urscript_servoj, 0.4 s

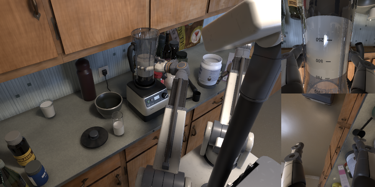R joints 58 113 70 0 -113 -76, 291 -553 234, 0 0 -100, 95 31 0, 126, tips 0 -75 146, 12 74 147, -12 74 147. L joints -50 100 151 -73 -68 -16, 643 -203 339, 95 25 -19, -25 97 1, 101, tips 0 58 146, 12 -60 147, -12 -61 147. Torso joints 692. Camera -188 416 944, 64 -45 -62, -58 -81 -2
servoj([1.0106, 1.9727, 0.070, 0.0004, -1.9730, -1.3206]) # right
rq_move(0) # right
set_thumb([0.000, -0.075, 0.146]) # right
set_index([0.012, 0.074, 0.147]) # right
set_middle([-0.012, 0.074, 0.147]) # right
servoj([-0.8764, 1.7472, 0.151, -1.2825, -1.1859, -0.2801]) # left
rq_move(51) # left
set_thumb([0.000, 0.058, 0.146]) # left
set_index([0.012, -0.060, 0.147]) # left
set_middle([-0.012, -0.061, 0.147]) # left
set_torso([0.692])

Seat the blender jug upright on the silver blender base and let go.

servoj([1.0120, 1.9721, 0.070, 0.0010, -1.9723, -1.3218]) # right
servoj([-0.8763, 1.7533, 0.150, -1.2831, -1.1859, -0.2882]) # left
rq_move(82) # left
set_thumb([0.000, 0.031, 0.146]) # left
set_index([0.012, -0.038, 0.148]) # left
set_middle([-0.012, -0.038, 0.148]) # left
